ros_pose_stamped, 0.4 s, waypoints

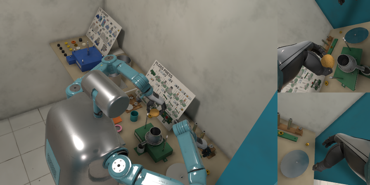R 463 -294 278, -1 -2 -100, 87 -50 0, 80, tips 15 -1 124, 24 94 125, 7 94 125. L 464 35 258, -1 0 -100, -83 56 1, 51, tips 15 -13 124, 24 -79 125, 6 -79 125. Base. Camera -200 -653 1264, 45 58 -68, 84 -53 10
right_pose: {position: {x: 0.4630, y: -0.2941, z: 0.2776}, orientation: {x: 0.865, y: 0.501, z: -0.011, w: 0.005}}
right_gripper: {position: 0.0802}
right_thumb: {thumb_x: 0.0153, thumb_y: -0.0011, thumb_z: 0.1245}
right_index: {index_x: 0.0242, index_y: 0.0940, index_z: 0.1253}
right_middle: {middle_x: 0.0065, middle_y: 0.0943, middle_z: 0.1251}
left_pose: {position: {x: 0.4640, y: 0.0351, z: 0.2575}, orientation: {x: 0.467, y: -0.884, z: -0.002, w: 0.003}}
left_gripper: {position: 0.0508}
left_thumb: {thumb_x: 0.0148, thumb_y: -0.0128, thumb_z: 0.1243}
left_index: {index_x: 0.0237, index_y: -0.0785, index_z: 0.1252}
left_middle: {middle_x: 0.0061, middle_y: -0.0787, middle_z: 0.1254}
base: {forward: 0.0000, left: 0.0000, turn_left: 0.000}

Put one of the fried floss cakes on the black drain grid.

right_pose: {position: {x: 0.4625, y: -0.2940, z: 0.2772}, orientation: {x: 0.865, y: 0.501, z: -0.010, w: 0.005}}
right_thumb: {thumb_x: 0.0155, thumb_y: -0.0015, thumb_z: 0.1244}
right_index: {index_x: 0.0241, index_y: 0.0941, index_z: 0.1253}
right_middle: {middle_x: 0.0065, middle_y: 0.0944, middle_z: 0.1251}
left_pose: {position: {x: 0.4585, y: -0.0064, z: 0.1925}, orientation: {x: 0.489, y: -0.872, z: 0.000, w: 0.000}}
left_gripper: {position: 0.0365}
left_thumb: {thumb_x: 0.0161, thumb_y: -0.0232, thumb_z: 0.1234}
left_index: {index_x: 0.0230, index_y: -0.0726, index_z: 0.1245}
left_middle: {middle_x: 0.0061, middle_y: -0.0727, middle_z: 0.1244}
base: {forward: 0.0000, left: 0.0007, turn_left: 0.000}
